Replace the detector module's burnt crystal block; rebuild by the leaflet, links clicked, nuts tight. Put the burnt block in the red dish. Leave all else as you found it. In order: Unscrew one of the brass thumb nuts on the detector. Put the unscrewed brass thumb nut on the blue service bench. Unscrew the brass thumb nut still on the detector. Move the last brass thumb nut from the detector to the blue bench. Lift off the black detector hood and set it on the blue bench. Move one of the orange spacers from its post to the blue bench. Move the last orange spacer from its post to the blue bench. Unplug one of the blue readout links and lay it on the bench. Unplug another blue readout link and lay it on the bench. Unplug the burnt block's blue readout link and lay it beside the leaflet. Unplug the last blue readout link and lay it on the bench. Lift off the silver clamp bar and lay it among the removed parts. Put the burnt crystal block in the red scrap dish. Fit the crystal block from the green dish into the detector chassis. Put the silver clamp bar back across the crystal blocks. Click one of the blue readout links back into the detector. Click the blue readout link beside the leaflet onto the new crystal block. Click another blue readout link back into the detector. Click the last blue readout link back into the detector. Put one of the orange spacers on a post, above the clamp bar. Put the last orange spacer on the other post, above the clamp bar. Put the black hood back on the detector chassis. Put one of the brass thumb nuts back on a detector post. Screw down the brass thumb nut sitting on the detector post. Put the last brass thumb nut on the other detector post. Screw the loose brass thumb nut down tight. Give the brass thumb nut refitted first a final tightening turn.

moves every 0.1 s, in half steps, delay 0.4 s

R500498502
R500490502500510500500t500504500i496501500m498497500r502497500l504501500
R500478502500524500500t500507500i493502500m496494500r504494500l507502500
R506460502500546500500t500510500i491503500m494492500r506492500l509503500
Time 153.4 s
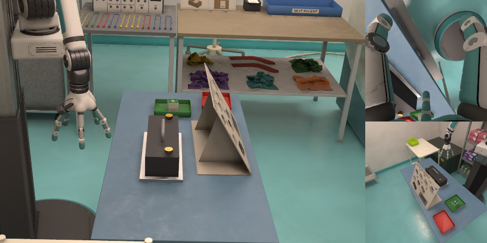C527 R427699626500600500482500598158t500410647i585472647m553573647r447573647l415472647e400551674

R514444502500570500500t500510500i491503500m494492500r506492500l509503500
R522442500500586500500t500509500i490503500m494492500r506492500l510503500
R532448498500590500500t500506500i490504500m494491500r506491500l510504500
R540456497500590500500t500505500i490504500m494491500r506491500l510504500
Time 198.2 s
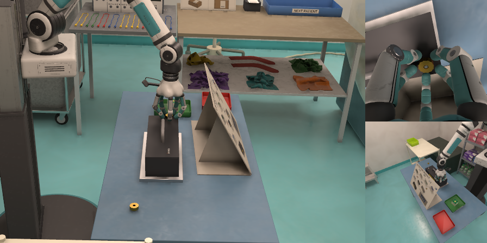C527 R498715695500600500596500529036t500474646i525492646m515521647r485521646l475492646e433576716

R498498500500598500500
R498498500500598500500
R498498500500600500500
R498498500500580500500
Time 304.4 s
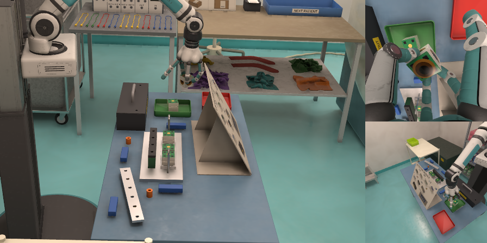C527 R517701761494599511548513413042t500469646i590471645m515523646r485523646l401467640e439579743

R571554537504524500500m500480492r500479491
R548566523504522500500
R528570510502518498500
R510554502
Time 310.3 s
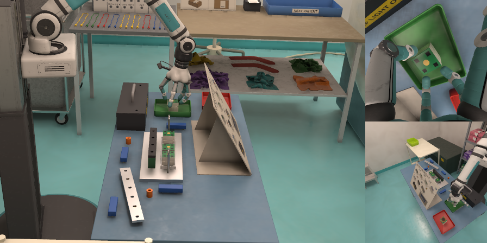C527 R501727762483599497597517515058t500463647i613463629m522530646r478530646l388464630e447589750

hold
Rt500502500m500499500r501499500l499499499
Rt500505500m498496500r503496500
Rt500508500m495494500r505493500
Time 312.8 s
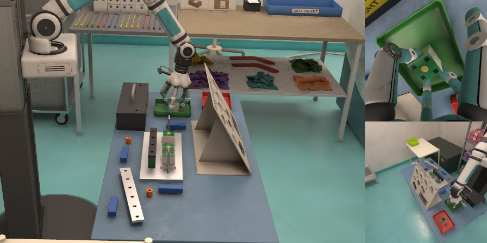C527 R502732762483599497597517515043t500470646i592470644m516525645r485525645l410471645e448592750

Ri509497494l490496494
Ri510496493l489496493
Ri509497493l490497493
Ri509497493l493498494
Ri507498493l494498494
Rl494498495
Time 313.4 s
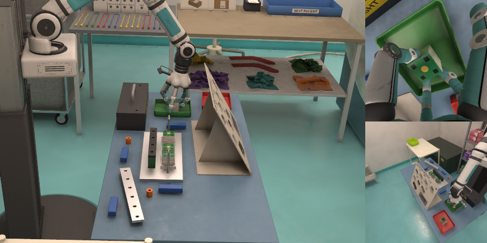C527 R502732762483599497597517515043t500470646i598469640m516525645r484525645l404469641e448592750

hold
hold
R498476498
R498452498
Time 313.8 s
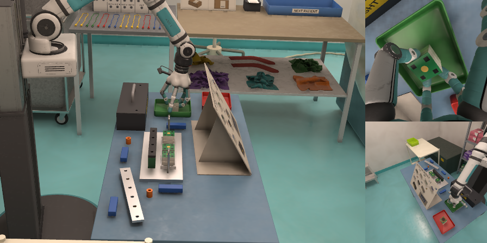C527 R502732762483599497597517515043t500470646i609465632m516525645r484525645l393465633e448592750

R500422498
R500398492
R497398462500502500500
R497412428500506500500
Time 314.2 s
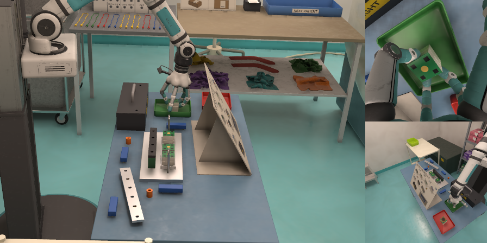C527 R502731762483599497597517515043t500470646i608465632m516525645r484525645l388464629e448591750

R496434404
R496456394500504502500
R496476390500504502500
R496488388500504500500
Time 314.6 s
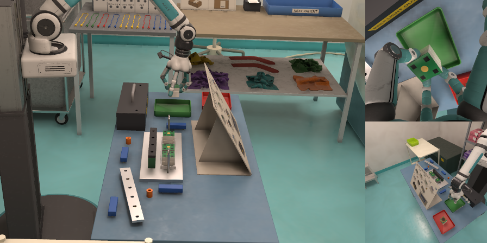C527 R502712759484599497598516515043t500470646i608465632m516525645r484525645l388464629e439579746

R494492386498504500500
R494494386498504500500
R496496388498504500500
R496498388498506500500
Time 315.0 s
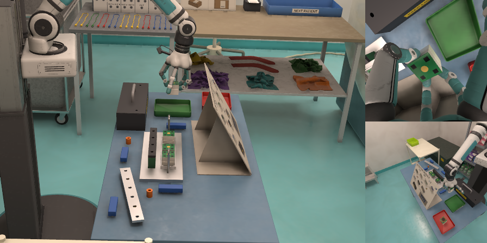C527 R501702736483599499598517511043t500470646i608465632m516525645r484525645l388464629e434574736

R496498388
R496498388500504500500
R494502388500504500500
R494512390498504500500
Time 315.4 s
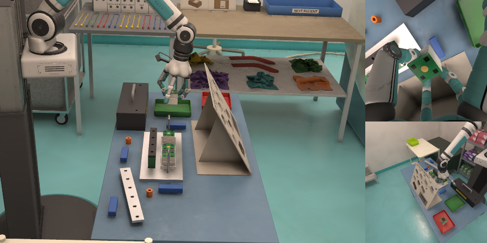C527 R500701711483599499598517508043t500470646i608465632m516525645r484525645l388464629e433574725

R494534404498504500500
R495558422
R497576456498502500500
R498580488
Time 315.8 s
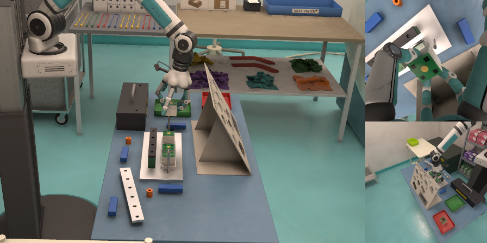C527 R500701689483599500598517505043t500470646i608465632m516525645r484525645l388464629e434577713

R500562504
R498536506
R498514504500500498500
hold
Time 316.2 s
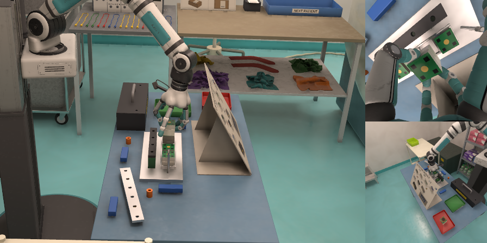C527 R499714668483598500598517502043t500470646i608465632m516525645r484524645l388464629e439587703

hold
hold
hold
hold
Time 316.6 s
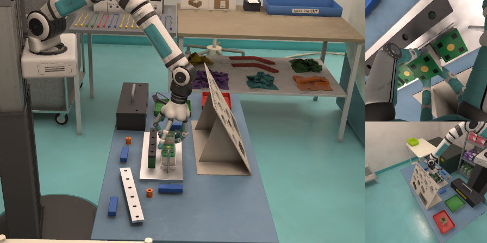C527 R499724669483599500599517502043t500470646i608465632m516525645r484524645l388464629e443593702

R498496504
hold
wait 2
R496504502500498496500
R494512502500498494500
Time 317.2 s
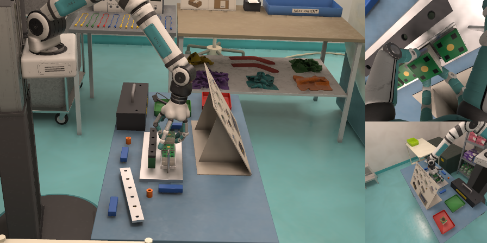C527 R499724669483599500599517502043t500470646i608465632m516525645r484524645l388464629e443593702

R494514500
R498512500
R498512502
R498512502
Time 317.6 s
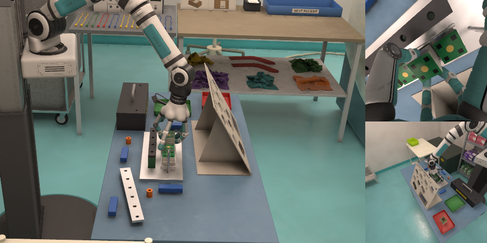C527 R499726669485599500599515503043t500470646i608465632m516525645r484524645l388464629e443592702

hold
hold
hold
R498498500t500512495i502499499m497491496r503491496
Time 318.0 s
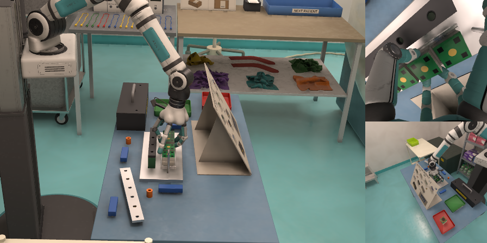C527 R499729669486599500599514503043t500470646i608465632m516525645r484525645l388464629e443594701

Rt500500499i500501500m500499500r500499500
Rt500499500i499500500m500501500r500501500
Rm501501500r499501500
Rt500500499
Rt500499500m501501500r499501500
Rt500495500i502499499m503504500r496504500
R496494502t500489501i502500500m507507501r493507501
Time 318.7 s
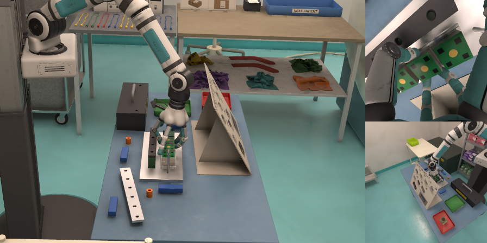C527 R499730669486599500599514503046t500468646i607466632m516526645r484526645l388464629e444595701

R496478502t500484500i504499498m509509501r491509501l499500500
R496464502t500479500i501500500m509510501r491510501
R494464500t500476500i502499499m509510501r492511501
R492470500t500474499m508510500r492511500
R486470492500498498500t500482500i502499499m507509500r494509500
R478464478t500499501i502499498
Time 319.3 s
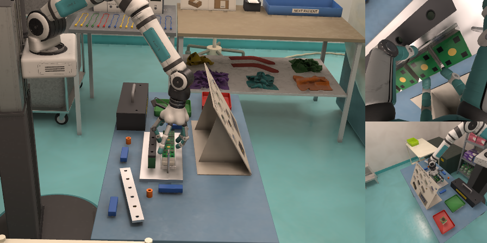C527 R499729669486599500599514503058t500464646i608465632m521531646r479531646l388463629e443594701

R457470455500496498500t500507502r498503500
R439484433502494496500m501501500
R431492419502494494500i503499497
R433496413500492496500i504499496
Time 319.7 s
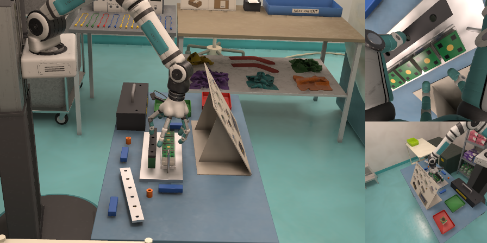C527 R498722669486599500599514503096t500437645i611464631m531543647r469543647l387463629e440589702

R438498409500492496500t500501500
R446498405500492494500
R454498401500492494500
R462498399500492494500
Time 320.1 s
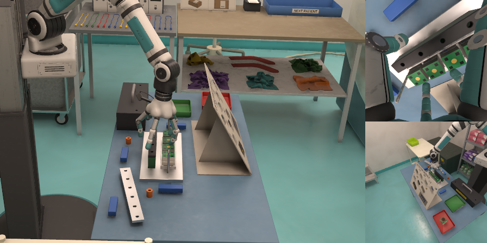C527 R486717655490599500599510507100t500441647i610464632m534547647r466547647l387463629e432584696

R474498396500492494500
R482500394500492496500
R488504392498492496500
R492510398498492494500
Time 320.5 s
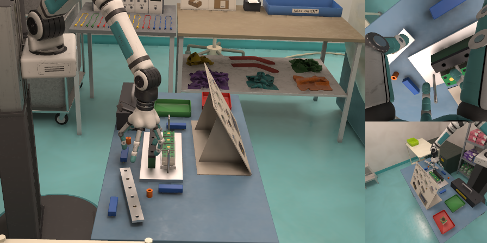C527 R474717633494600500599506514100t500442647i610464632m534547647r466547647l387463629e425585686

R497530420498494496500
R499546446498496496500
R500544474
R498532494
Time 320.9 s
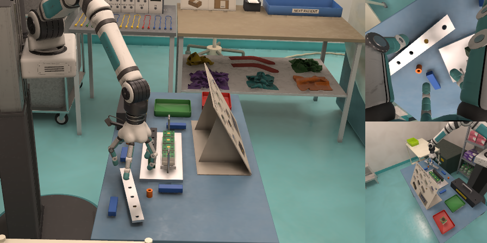C527 R470718609497600501598502520100t500442647i610464632m534547647r466547647l387463629e422595675

R498516504
hold
hold
R500498500500498500500t500502500i503499497m499499500r501498500
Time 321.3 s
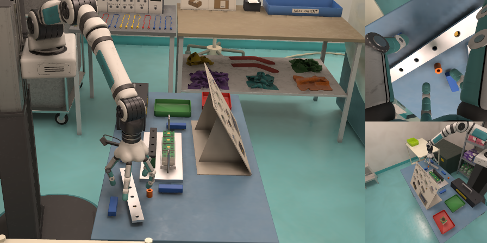C527 R470726596500600501597500524100t500442647i610464632m534547647r466547647l387463629e422608667

Rt500505500m497496500r503496500
R498498502500500500500t500508500m495493500r505493500
R498496502500502500500t500510500m494491500r506491500
Rt500511500m493490500r507490500
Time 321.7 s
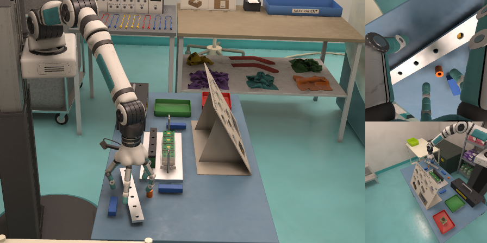C527 R470728596500600500597500523100t500442647i610464632m534547647r466547647l387463629e422609666

Rt500511500i502499498m493490500r507490500
Rt500512500m493490500r507490500
Rt500511500m493491500r507491500
Rt500506498i501500499m497496498r503495498l501500501
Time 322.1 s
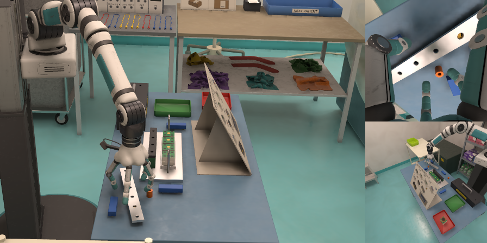C527 R470729596500600500597500524088t500448647i611464631m531542647r470542647l387463629e422609666

Rt500501500i502500498m499499500r500499500l500499500
Rt500502500m499498500r501498500l500500499
Rt500506498i502500498m497496499r503496499l501500501
Rt500515494i499500501m492489495r509489495l503501503
